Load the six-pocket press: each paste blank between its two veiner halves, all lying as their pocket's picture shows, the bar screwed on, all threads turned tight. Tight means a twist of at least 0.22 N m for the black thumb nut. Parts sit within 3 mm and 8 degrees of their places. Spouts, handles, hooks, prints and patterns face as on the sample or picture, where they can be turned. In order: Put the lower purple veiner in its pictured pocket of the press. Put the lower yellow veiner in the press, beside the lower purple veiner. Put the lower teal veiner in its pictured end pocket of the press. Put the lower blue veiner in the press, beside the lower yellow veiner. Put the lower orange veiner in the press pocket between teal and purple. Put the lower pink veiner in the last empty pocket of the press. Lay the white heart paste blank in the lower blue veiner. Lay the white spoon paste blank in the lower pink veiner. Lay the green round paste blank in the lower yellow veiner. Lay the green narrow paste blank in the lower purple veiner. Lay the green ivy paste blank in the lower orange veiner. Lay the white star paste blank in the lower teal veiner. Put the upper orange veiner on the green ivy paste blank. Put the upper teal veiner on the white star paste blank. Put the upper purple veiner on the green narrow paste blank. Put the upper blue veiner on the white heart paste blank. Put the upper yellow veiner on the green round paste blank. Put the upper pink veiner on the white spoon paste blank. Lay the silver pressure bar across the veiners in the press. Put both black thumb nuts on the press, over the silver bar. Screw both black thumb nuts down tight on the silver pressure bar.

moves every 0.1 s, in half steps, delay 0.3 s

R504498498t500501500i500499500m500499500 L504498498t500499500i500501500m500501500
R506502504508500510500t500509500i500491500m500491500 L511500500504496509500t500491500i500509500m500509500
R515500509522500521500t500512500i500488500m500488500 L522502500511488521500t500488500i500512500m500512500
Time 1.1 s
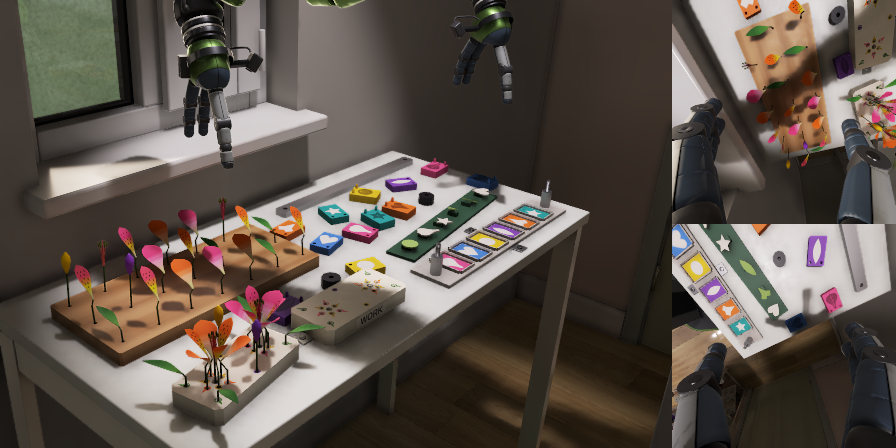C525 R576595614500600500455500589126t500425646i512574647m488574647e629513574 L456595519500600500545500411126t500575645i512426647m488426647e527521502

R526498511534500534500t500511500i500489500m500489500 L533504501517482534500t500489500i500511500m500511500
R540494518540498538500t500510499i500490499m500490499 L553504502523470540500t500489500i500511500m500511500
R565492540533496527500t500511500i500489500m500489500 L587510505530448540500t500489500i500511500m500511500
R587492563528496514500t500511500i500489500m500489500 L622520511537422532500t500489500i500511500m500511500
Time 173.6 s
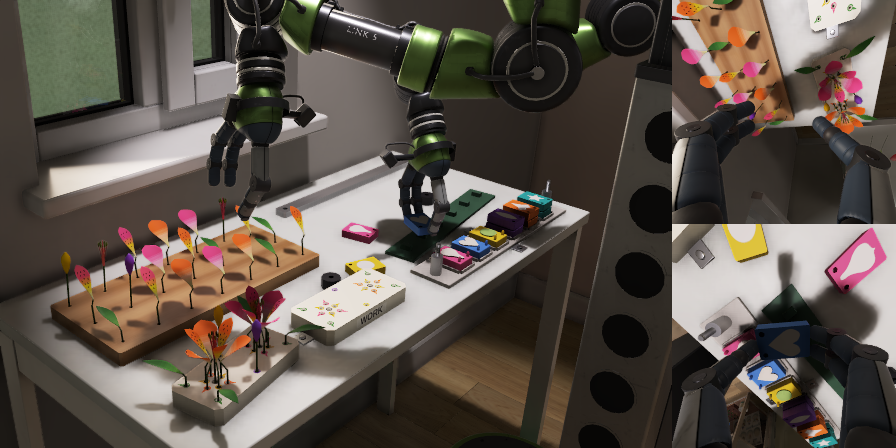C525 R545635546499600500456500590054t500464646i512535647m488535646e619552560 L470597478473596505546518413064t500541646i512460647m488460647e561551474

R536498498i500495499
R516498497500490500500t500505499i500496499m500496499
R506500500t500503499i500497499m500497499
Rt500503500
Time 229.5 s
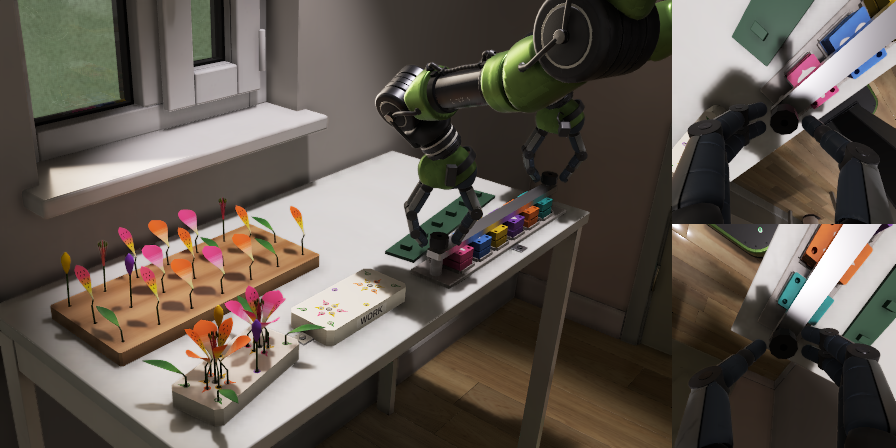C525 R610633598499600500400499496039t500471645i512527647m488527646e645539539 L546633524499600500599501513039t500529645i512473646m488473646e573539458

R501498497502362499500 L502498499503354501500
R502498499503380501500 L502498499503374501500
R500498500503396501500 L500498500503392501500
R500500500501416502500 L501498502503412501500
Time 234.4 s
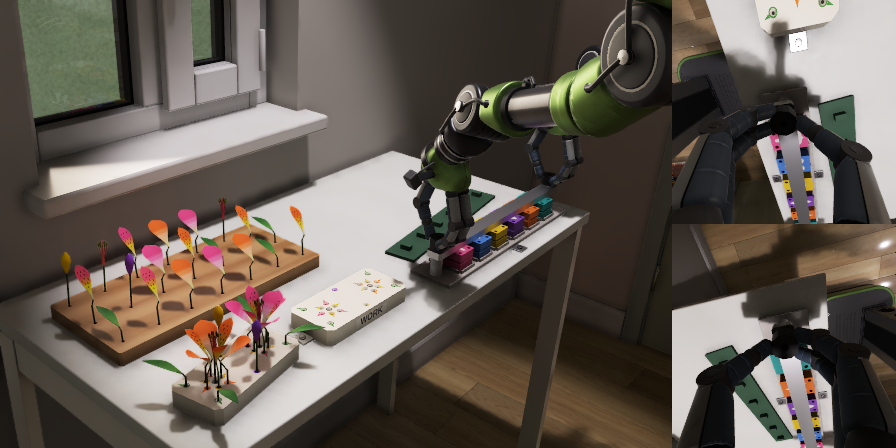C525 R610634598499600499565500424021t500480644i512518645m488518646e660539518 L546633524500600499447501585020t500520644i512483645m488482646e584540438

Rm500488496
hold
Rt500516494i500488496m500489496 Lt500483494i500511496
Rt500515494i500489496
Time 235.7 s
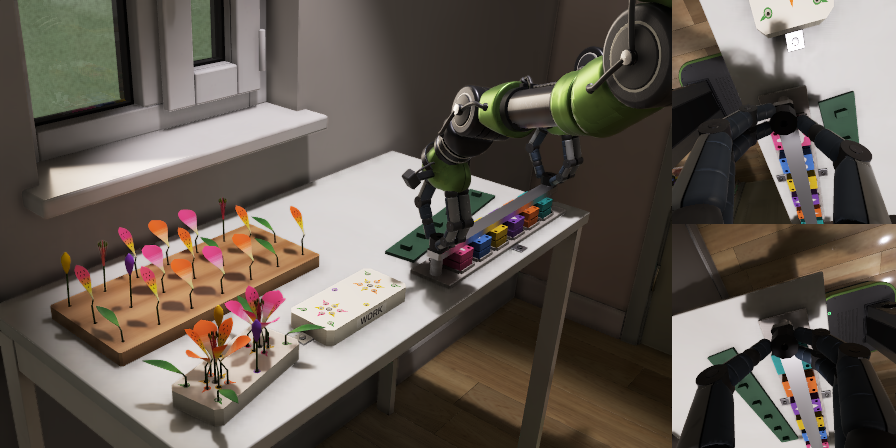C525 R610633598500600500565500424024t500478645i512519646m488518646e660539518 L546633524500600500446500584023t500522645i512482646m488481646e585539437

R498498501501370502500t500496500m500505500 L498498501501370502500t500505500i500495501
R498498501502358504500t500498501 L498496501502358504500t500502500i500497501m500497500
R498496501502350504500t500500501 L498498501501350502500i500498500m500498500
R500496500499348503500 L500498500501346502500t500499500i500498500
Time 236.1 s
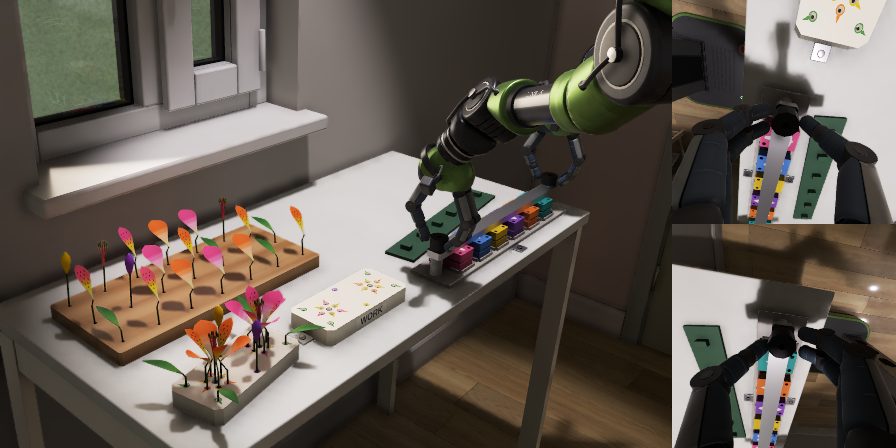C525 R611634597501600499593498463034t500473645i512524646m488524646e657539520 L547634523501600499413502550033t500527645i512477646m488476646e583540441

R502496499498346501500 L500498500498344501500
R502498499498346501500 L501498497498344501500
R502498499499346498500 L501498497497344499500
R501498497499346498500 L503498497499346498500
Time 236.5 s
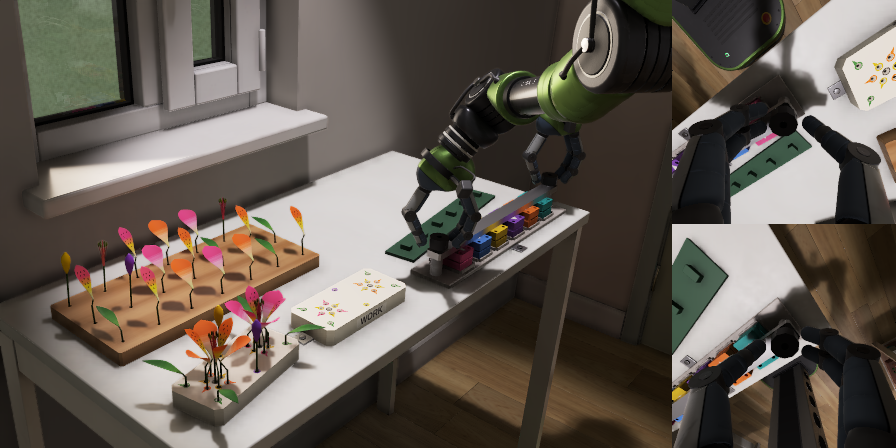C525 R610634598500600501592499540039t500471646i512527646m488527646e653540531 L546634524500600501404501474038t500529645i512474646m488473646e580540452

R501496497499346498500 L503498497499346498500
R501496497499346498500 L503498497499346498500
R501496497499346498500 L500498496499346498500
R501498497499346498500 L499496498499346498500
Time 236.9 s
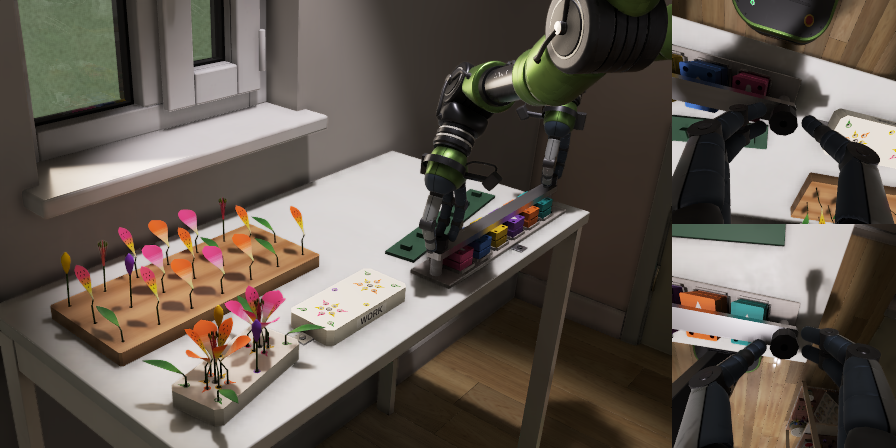C525 R610634598500600501531499595038t500472646i512527646m488527646e647539543 L546634524499600501457501410038t500529645i512473646m488473647e575538465

R501496497499346498500 L501496497499346498500
R501498497499346498500 L501496497499346498500
R503498497499346498500 L501498497501346497500
R501498497499346498500 L501498497501346497500
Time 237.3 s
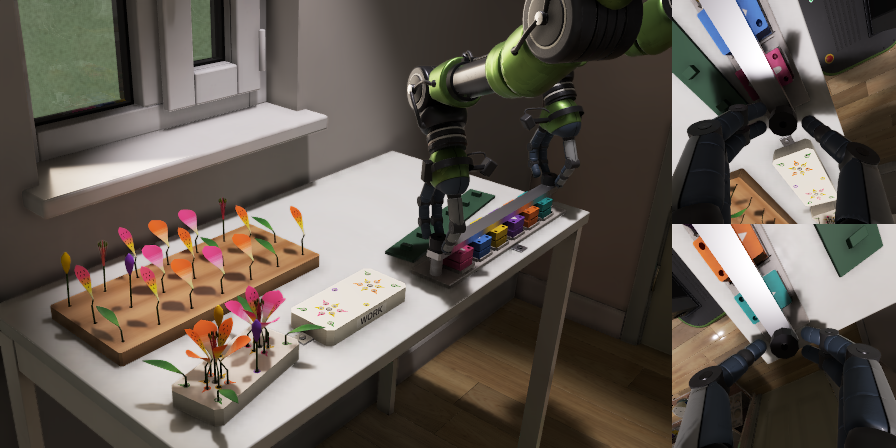C525 R610634598499600501449499586038t500472646i512527646m488527646e643538547 L546634524499600501539501408038t500529645i512473646m488473647e571536470

R503498497501346497500 L501498497501346497500
R501496497502346499500 L503498497501344497500
R502498499502346499500 L503498497501344497500
R502498499502346499500 L503498497502346499500
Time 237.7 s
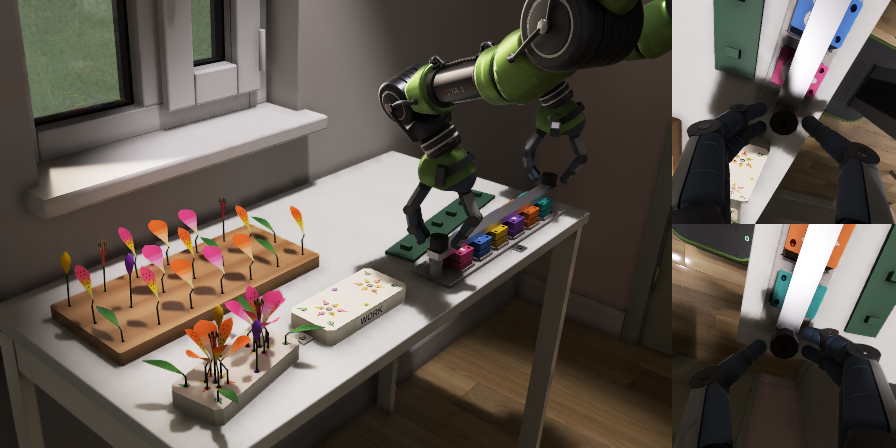C525 R610634598499600500402499519038t500472646i512527646m488527646e643539542 L546634524499600500595501468038t500529645i512473646m488473647e570538464

R502498499502346499500 L502498499502346499500
R501498497502350499500 L502498499502348499500
R501498497503358501500 L500498500502356499500
R502498499503370501500 L500498500503368501500
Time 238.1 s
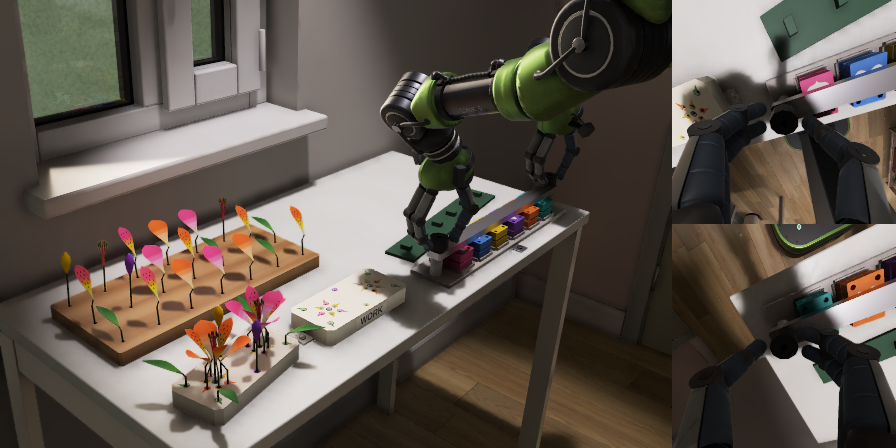C525 R610634598499600499421499439038t500472646i512527646m488527646e651540532 L546634524500600499586500550038t500529645i512473646m488473647e577540452

R501498502503406503500 L501498502503406501500
R501496502503446503500 L503498501503446501500
R501498502503478501500 L501498502503478501500
hold
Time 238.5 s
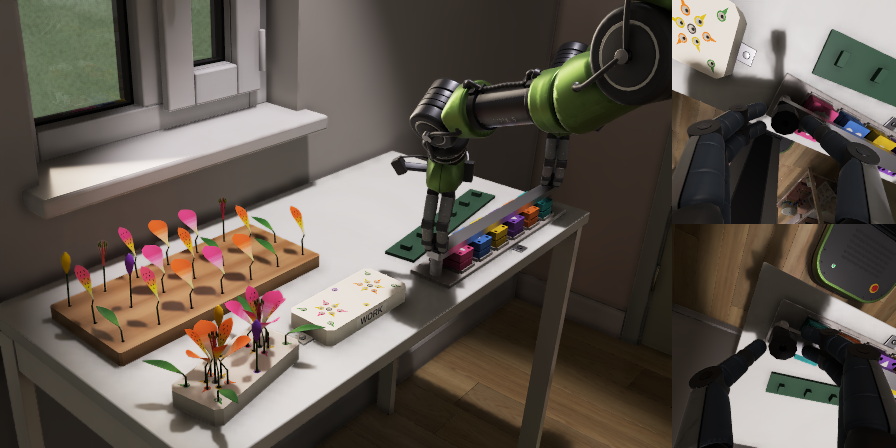C525 R610634598501600499488499401038t500472646i512527646m488527646e659540523 L546634524501600499523501597038t500529645i512473646m488473647e584540442

hold
hold
Rt500505500i500496501m500496501 Lt500496500i500504500m500505500
R501498497 L503500497500502500500
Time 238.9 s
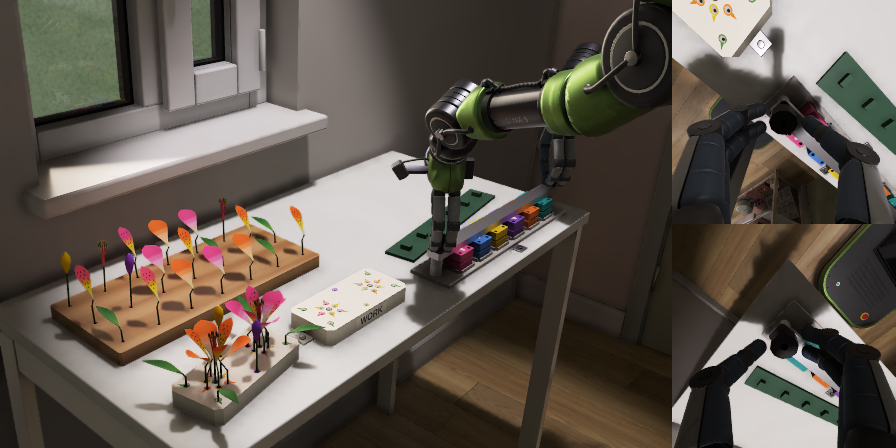C525 R610633598500600500512500401038t500472646i512527646m488527646e661539520 L546633524500600500500500600038t500529645i512473646m488473647e585540439

R501498497500504500500t500505500i500496500m500496500 L503500497500504500500t500496500i500504500m500505500
R501498497500510500500t500505500i500495500m500495500 L501500497500510500500t500496500i500504500m500505500
R501500497500528500500t500504499i500496499m500496499 L501500497500528500500t500496500i500504500
R501500497500554500500t500513495i500490497m500490497 L502498499500554500500t500496500i500504500
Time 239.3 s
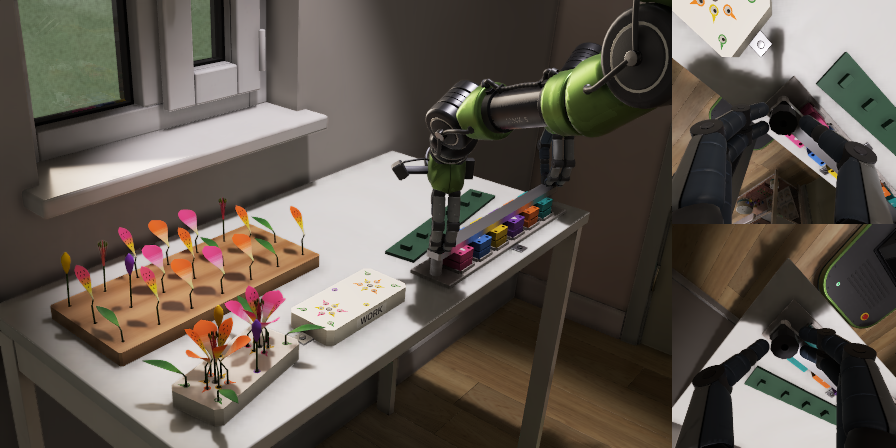C525 R610633598500600500512500401032t500476646i512524647m488524647e661539520 L546633524500600500500500600032t500525645i512476646m488477647e585540439

R503500497498590501500t500522490i500484494m500484494 L501500497500590500500t500494498i500504499m500504499
R503500497500620500500t500519492i500486495m500487495 L502500499500620500500t500484494i500510496m500511496
R503498497500642500500t500521491i500486495m500487495 L502498499500642500500t500477490i500515494m500517493
R503498497501650497500i500485495m500486496 L501498497502652499500t500480491i500513495m500515494
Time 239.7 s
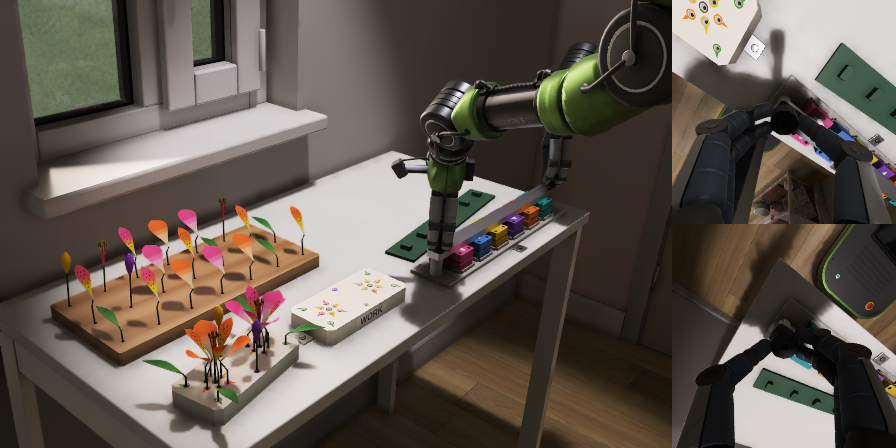C525 R610633598500600500494500400023t500479645i512519646m488518646e660539521 L546634524500600500518500598025t500523646i512480646m488481647e585540440

R503498497501654497500m500486495 L501498497502654499500t500480492i500514495m500516494
R502498495499654498500 L501496497501654497500
R500498496499656498500 L501496497499654498500
R500498496499654498500 L501496497497654499500
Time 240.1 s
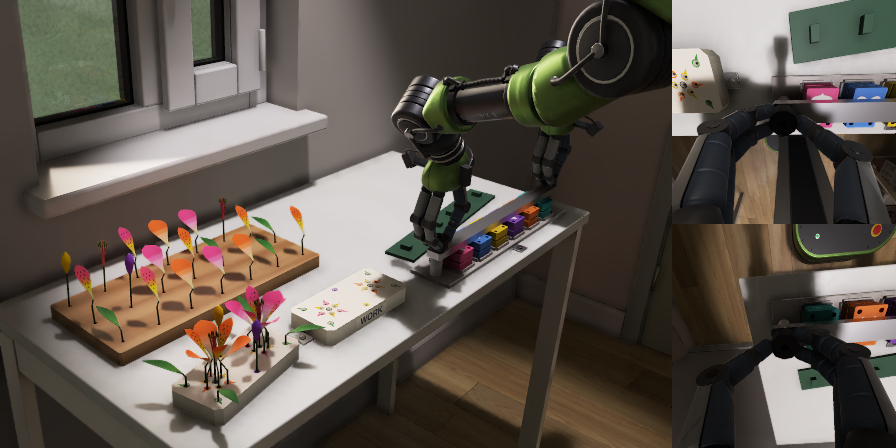C525 R610634598499600500428499431021t500480644i512518646m488518645e654540529 L547634524499600500580501559020t500520644i512482645m488482646e579540449

R500498496497654499500 L501496497497654499500
R500498496497654499500 L501496497497654499500
R500498496497654499500 L499496498499654498500
R500498496497654499500 L499496498500654500500
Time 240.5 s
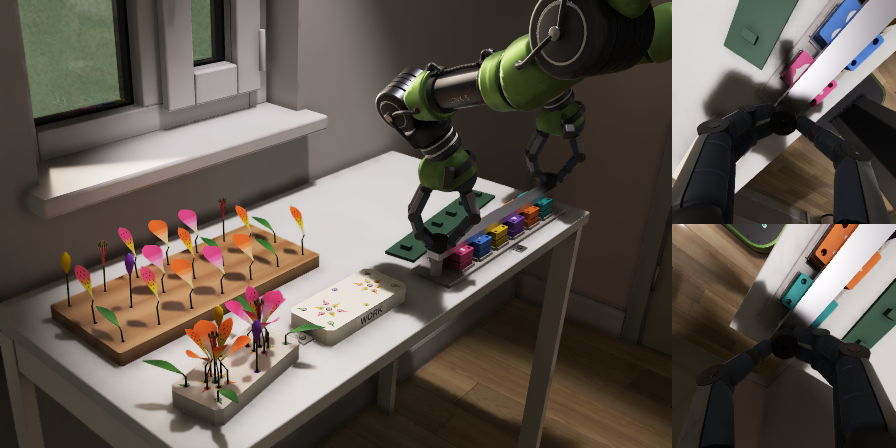C525 R611634598499600501400499508021t500480644i512518646m488518645e645539539 L547634524499600501598501479020t500520644i512482645m488482646e571538461

R501498497497654499500t500519492i500486495 L501498497500654500500
R499498498498654501500 L501498497498654501500
R499498498498654501500 L501498497498656501500
R499498498498654501500 L499496498498656501500
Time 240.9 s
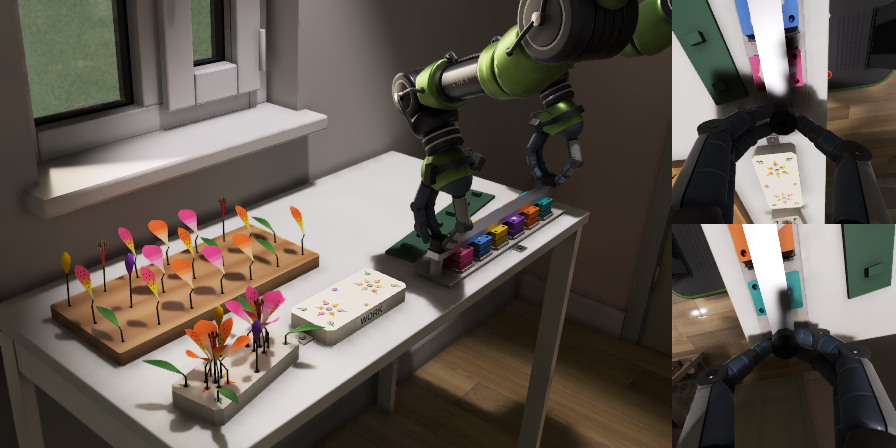C525 R610634598500600501440499580021t500480644i512518646m488518645e642538546 L546634524500600501549501413020t500520644i512482645m488482646e570536469

R499498498498654501500 L501496497498656501500
R499498498498654501500 L501498497499654503500
R501498497498654501500 L501498497501654502500t500482493i500513496
R501498497501654502500 L501498497501654502500
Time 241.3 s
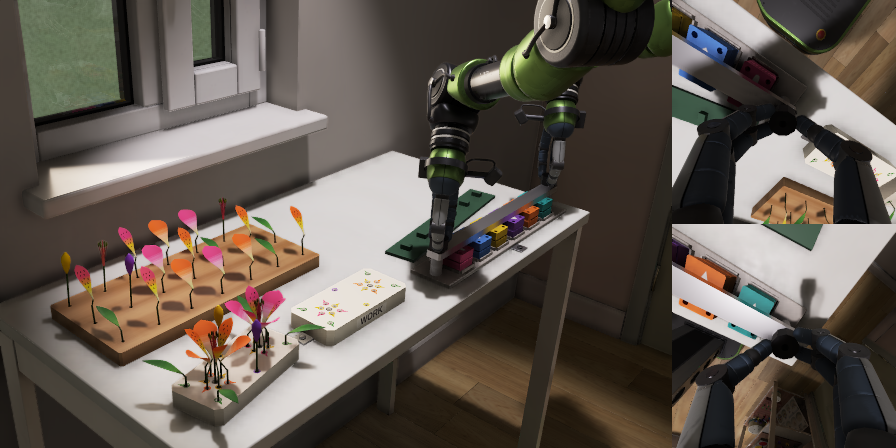C525 R610634598500600501520499598021t500480644i512518646m488518645e646538545 L546634524501600501467501406020t500520644i512482645m488482646e574537468

R501498497501654502500 L501498497501656502500
R502498499501654502500 L501498497501656502500
R502498499501652502500 L501498497501654502500
R504498498501646502500 L503498497503648501500t500483494m500515495
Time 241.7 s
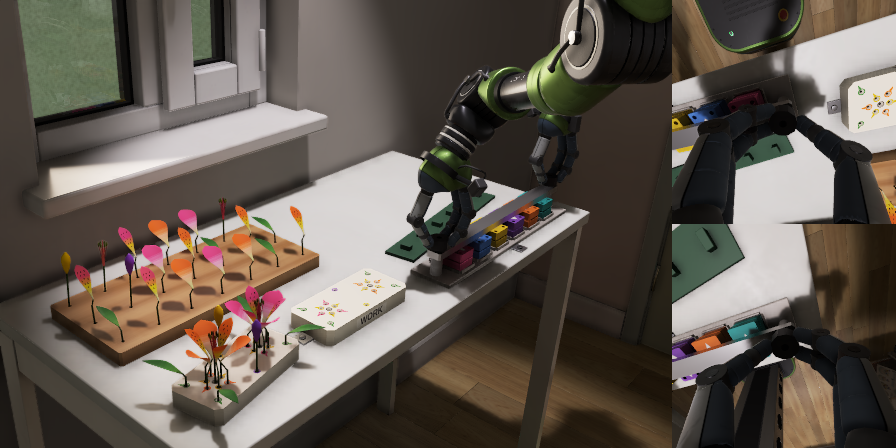C525 R610634598501600500587499550021t500480644i512518646m488518645e651540535 L546634524501600500408501462020t500520644i512482645m488482646e579539457

R503498497503630501500 L503498497503630501500
R503498497503610501500 L503498497504610500500
R503498497503594501500 L501498497504594500500i500511496m500513495
R503498497503578501500 L501498497504580500500t500484494i500510496
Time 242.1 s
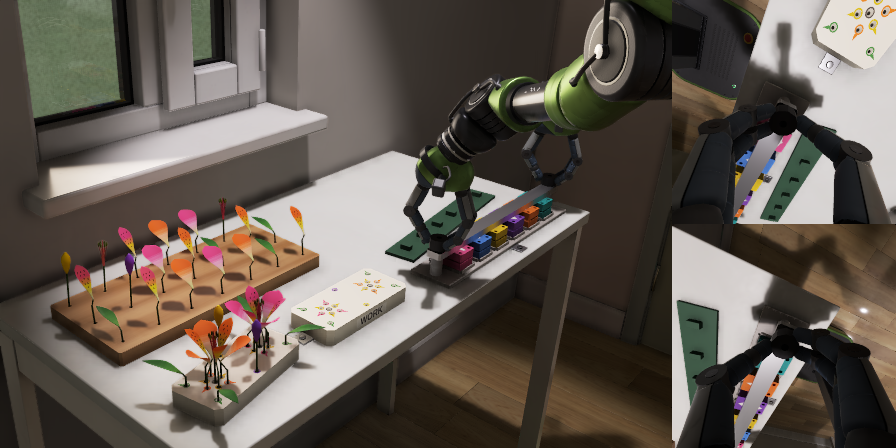C525 R610634598501600499595499470021t500480644i512518646m488518645e656540523 L546634524501600498410502543020t500520644i512483645m488483646e582540444

R501498497502552499500 L501496497504554500500i500509497m500512496
R501498497502526499500 Lt500485495m500511496
hold
Lt500486495i500509497
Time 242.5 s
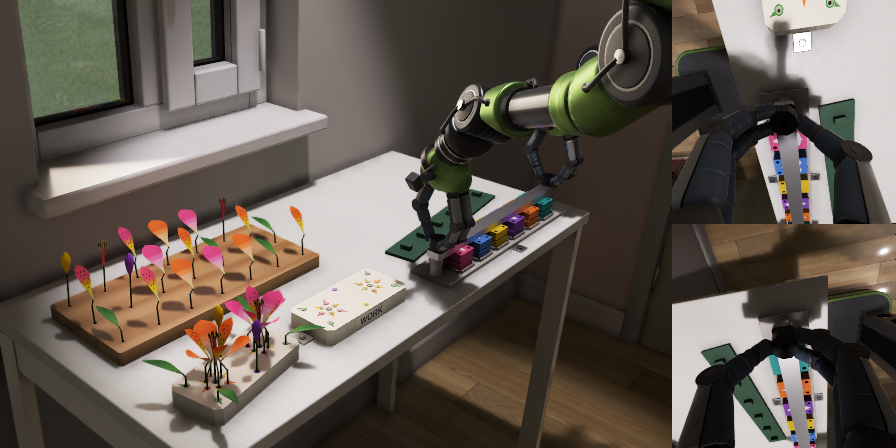C525 R610634598499600499567500426021t500480644i512518646m488517645e659539518 L546634524500600499443501582021t500521645i512483645m488483646e584540438

Li500508497
hold
Lm500510496
hold
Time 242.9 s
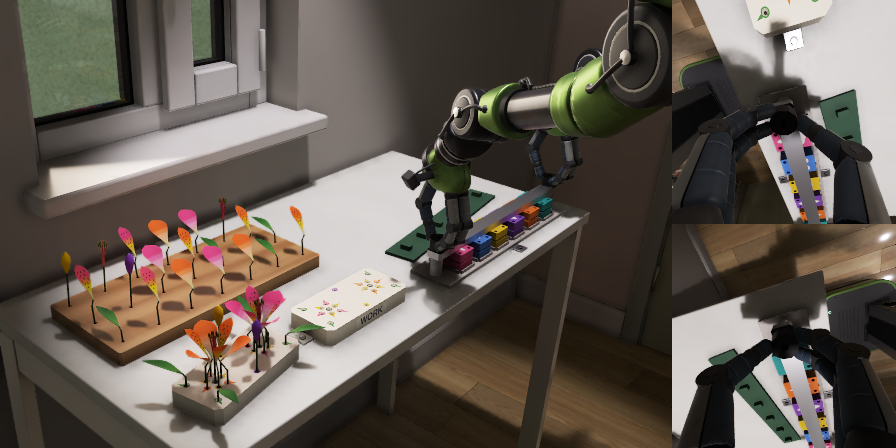C525 R610634598500600500562500421021t500480644i512518646m488518645e660539518 L546634524500600499450500587021t500521645i512483646m488483646e585540437

hold
Rt500512496i500491497m500491497 L501498497t500491497i500505498m500507498
R503498497500494500500t500503499i500498499m500498499 L501498497502492499500t500498500i500501500m500502500
R503498497500472500500t500499500i500501500m500501500 L501498497502470499500t500501500i500499500m500499500
R503498497500446500500t500498500i500502500m500502500 L501500497500444500500t500502500i500498500m500498500
R501498497500420500500t500498500i500504500m500504500 L501500497502418499500t500503500i500496500m500497500
R499498498501400502500t500496500i500506500m500507500 L499500498500400500500t500505500i500493500m500493500
R497498499501386502500t500496500i500506500 L499498498501386502500t500506500m500493500
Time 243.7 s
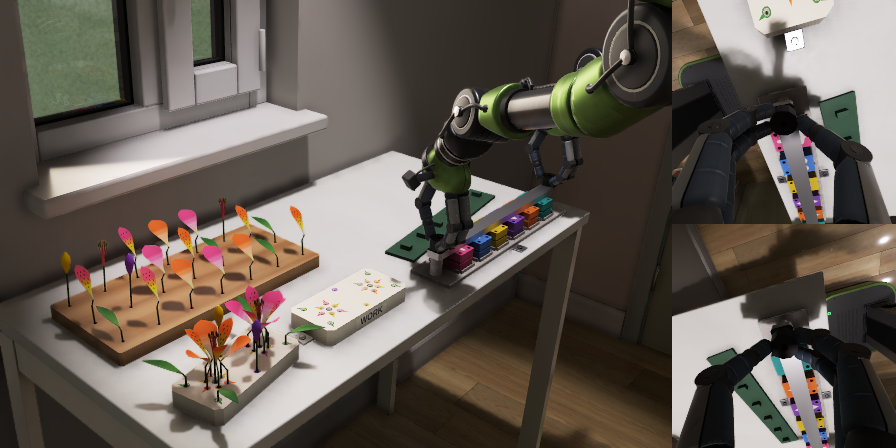C525 R610634598500600499565499424024t500478645i512519646m488518645e660539518 L546634524500600500447500585023t500522645i512482646m488482647e584539437

R498498501502370504500t500495501i500505501m500505501 L498498501501370502500t500505500i500495501
R498496501502358504500t500498501m500503501 L499496503501358502500t500501500i500497501m500497500
R498496501501348502500m500502501 L499498503501350502500
R500496500501346502500 L500498500501348502500m500499500
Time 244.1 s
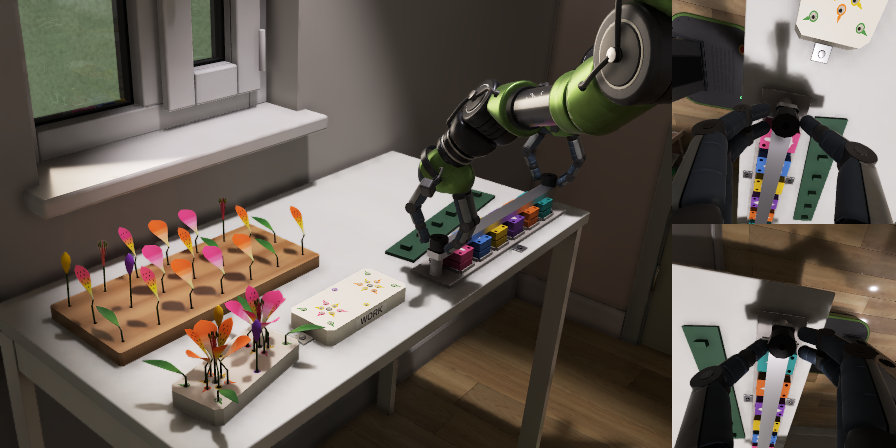C525 R611634597501600499593499463034t500473645i512524646m488524645e657539521 L546634523501600499414501550034t500528645i512476646m488476646e582540441

R500498500498344501500m500501500 L500498500498346501500i500499500
R502498499498346501500 L501498497498346501500
R502498499497344499500 L501496497497346499500
R501496497499346498500 L503498497499346498500
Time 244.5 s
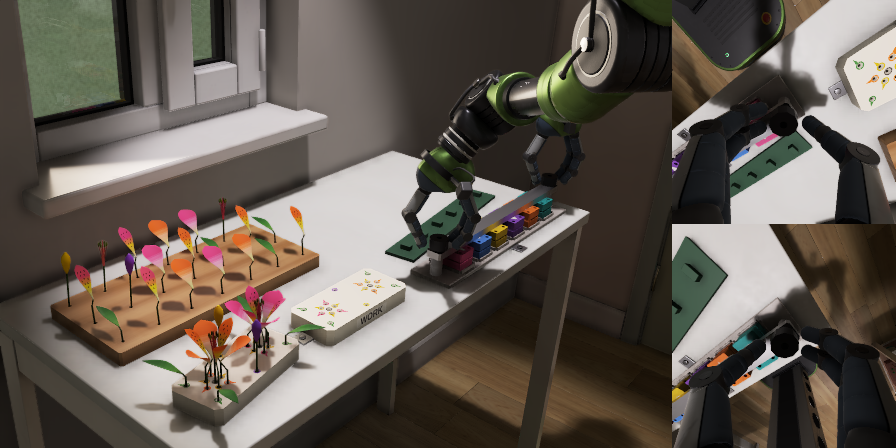C525 R610634598500600501591499540039t500471646i512527647m488526647e653540531 L546634524501600501403501474038t500529645i512474647m488473647e580540453

R501496497499344498500 L503498497499346498500
R501496497499346498500 L503498497499346498500
R501496497499346498500 L500498496499346498500
R501496497499346498500 L500496496499346498500
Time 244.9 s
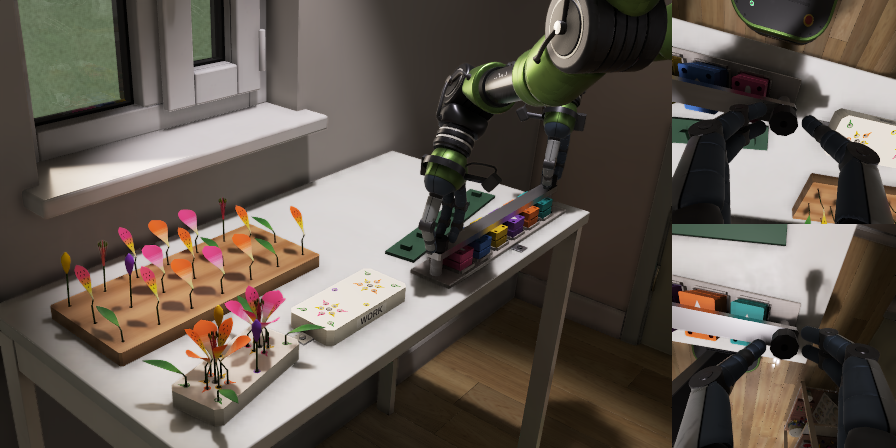C525 R610634598499600501530499595039t500471646i512527647m488527646e647539543 L546634524500600501455501410039t500529645i512473647m488473647e575538466

R501498497499346498500 L498498496499346498500
R501498497499346498500 L501498497499346498500
R501498497499346498500 L501498497499346498500
R501498497501346497500 L501498497501346497500
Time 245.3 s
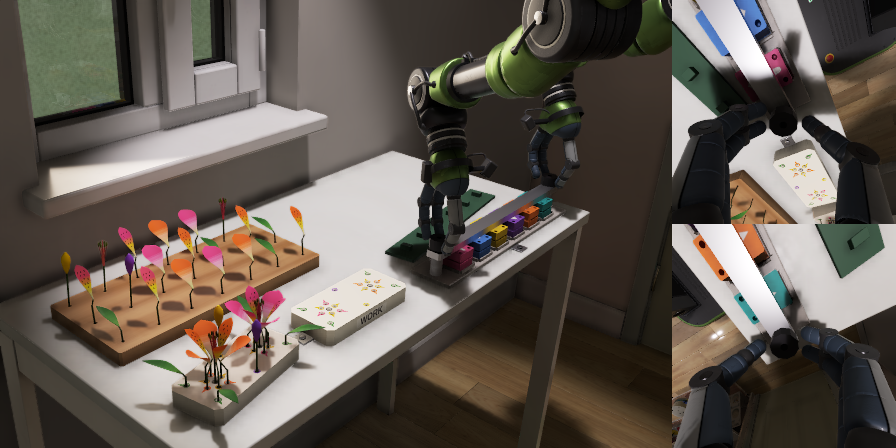C525 R610634598499600501448499586039t500471646i512527647m488527646e642538547 L547634524499600501538501407039t500529645i512473647m488473647e571536470

R501498497501344497500 L503498497501348497500
R502498499502344499500 L501498497501348497500
R502496499502344499500 L502498499501346497500
R504498498502346499500 L502498499502346499500
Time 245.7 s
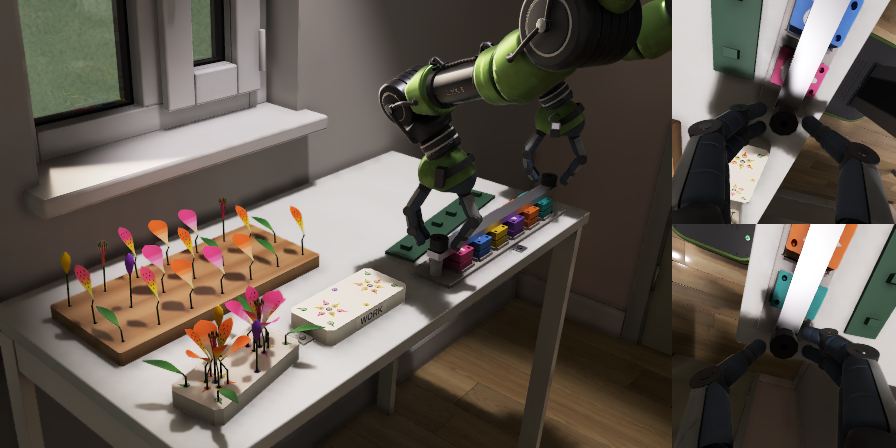C525 R610634598499600500402499518039t500471646i512527647m488527646e643539542 L546634524499600500594501467039t500529645i512473647m488473647e570538464

R501498497502346499500 L502498499502346499500
R501498497502350499500 L501498497502350499500
R502498499503360501500 L501498497502360499500
R502498499501372502500 L502498499503372501500
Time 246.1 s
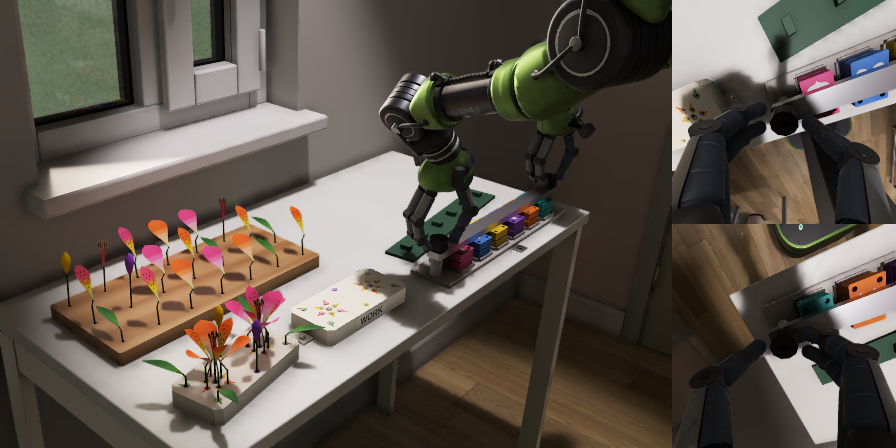C525 R610634598499600499422499437039t500471646i512527647m488527646e651540532 L546634524500600499588501548039t500529645i512473647m488473647e576540453

R500498500503404501500 L501498502503404501500
R501498502503442501500
L501498502503476501500
R502498499501492502500
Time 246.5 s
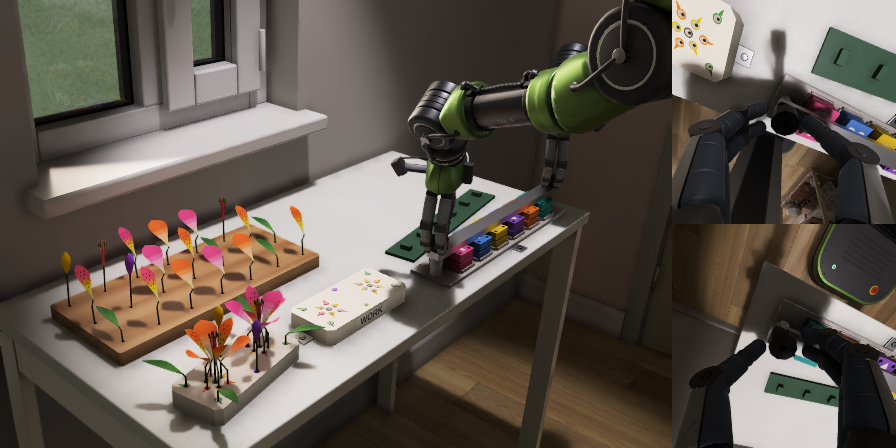C525 R610634598501600499490499401039t500471646i512527647m488527646e659540523 L546634524501600499527501596039t500529645i512473647m488473647e583540443

hold
hold
hold
hold
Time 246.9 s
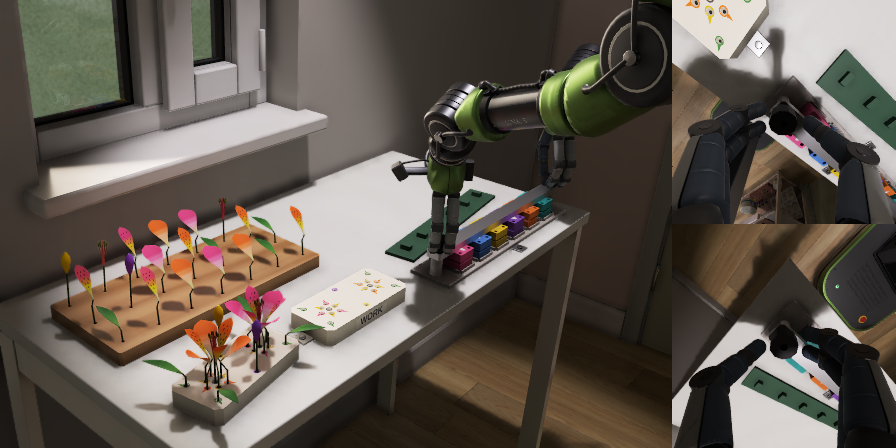C525 R610634598500600500515500401039t500471646i512527647m488527646e661539520 L546634524500600500503500600039t500529645i512473647m488473647e585540440

hold
R500500500 L503500497
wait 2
L501498497
hold
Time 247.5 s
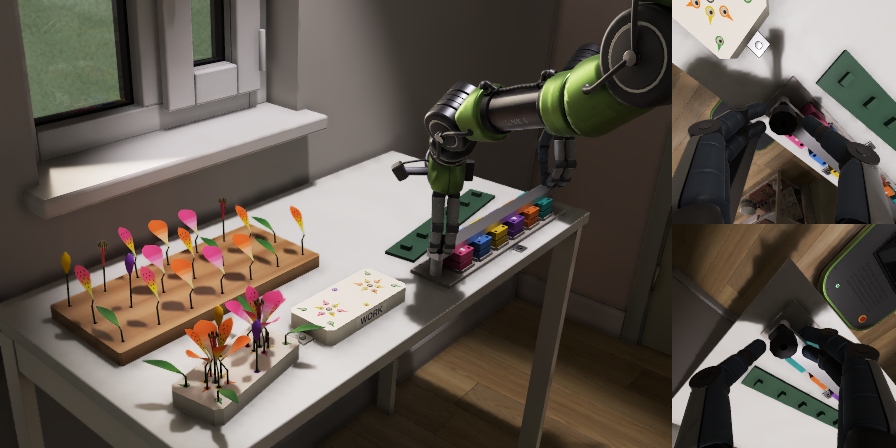C525 R610634598500600500515500401039t500471646i512527647m488527646e661539520 L546634524500600500503500600039t500529645i512473647m488473647e585540440

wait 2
Rt500506500i500495500m500495500 Lt500495500i500505500m500505500
R501498497500502500500
R501498497500504500500t500506500i500495500 L501500497500504500500i500505500m500505500
R502498499500510500500t500505500i500495500m500495500 L501500497500508500500t500495500i500505500m500505500
R502500499500528500500t500503499i500498500m500498500 L501500497500528500500t500498500i500501500m500501500
